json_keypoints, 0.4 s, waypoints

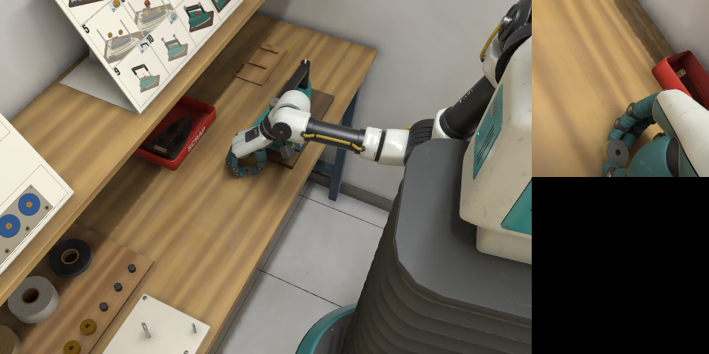R 491 -231 16, 0 0 -100, 94 34 0, 21, tips 16 30 123, 24 66 125, 6 67 125, -10 40 62, -21 39 56. Base. Camera 231 534 1035, 16 -59 -79, -96 -28 1
{"arm": {"points": [491.0, -230.7, 135.5, 471.7, -237.6, 15.5, 510.6, -223.8, 15.6], "thumb": [15.7, 29.8, 123.5], "index": [23.8, 65.7, 124.8], "middle": [5.9, 66.5, 124.7], "ring": [-10.0, 40.0, 62.5], "little": [-20.8, 39.2, 56.4]}, "base": [0.0, 0.0, 0.000]}

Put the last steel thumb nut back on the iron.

{"arm": {"points": [490.8, -230.2, 150.8, 478.9, -234.7, 30.7, 503.9, -225.8, 30.8], "thumb": [16.4, 44.3, 119.0], "index": [22.8, 58.7, 122.9], "middle": [5.8, 59.0, 122.1], "ring": [-10.0, 40.5, 58.6], "little": [-20.8, 39.5, 53.6]}, "base": [-0.1, 0.5, 0.000]}
